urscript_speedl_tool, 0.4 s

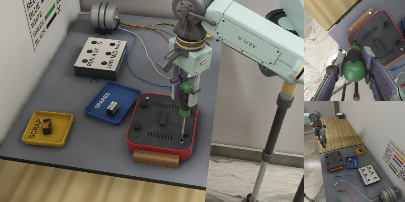R 82 661 732, 0 100 0, -63 0 78, 31. Base. Camera 886, 0 68 73, 100 0 0

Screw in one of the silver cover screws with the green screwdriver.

speedl(in_tool([-0.003, 0.005, 0.000, 0.00, 0.00, -2.02]), a=5)
rq_move(253)
set_base([0.000, 0.000, 0.000])
